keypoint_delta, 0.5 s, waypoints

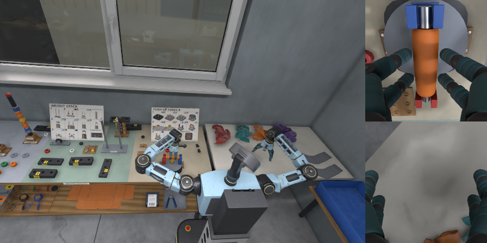R 708 1029 939, 0 100 -1, -81 1 59, 112, tips 19 -66 131, 19 66 131, -19 66 131, -19 -66 131. L 41 1122 940, -2 100 0, 3 0 -100, 33, tips 19 24 131, 19 -25 131, -19 -25 131, -19 24 131. Base. Camera 1236, 7 64 77, 99 -10 0

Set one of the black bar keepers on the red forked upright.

R500500500t500500500i500500500m500500500r500500500 L527441521513499473505499527t500514500i500487500m500486500r500515500 B500500500
